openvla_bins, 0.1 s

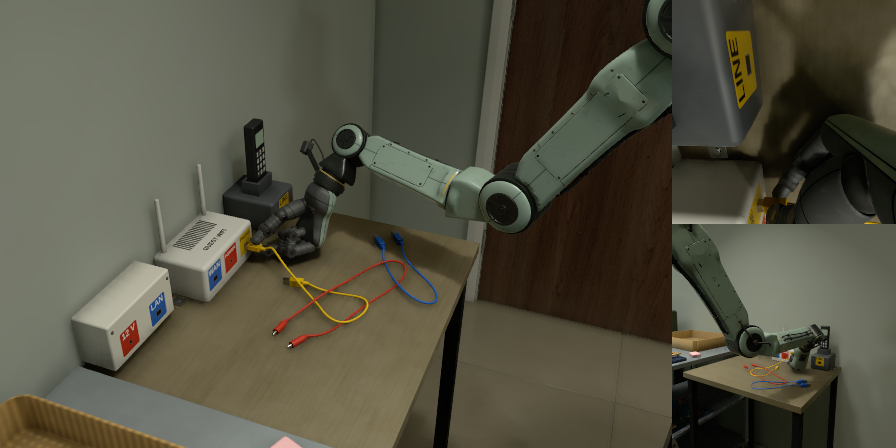R -144 39 1412, -85 41 -33, 21 83 52, 0, tips 20 45 148, 23 69 150, 8 54 75, -13 52 68. Base. Camera 1608, 0 -85 -53

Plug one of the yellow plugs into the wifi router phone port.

127 128 127 128 128 128 0 130 137 122 130 119 122 128 128 128 128 128 128 128 128 128
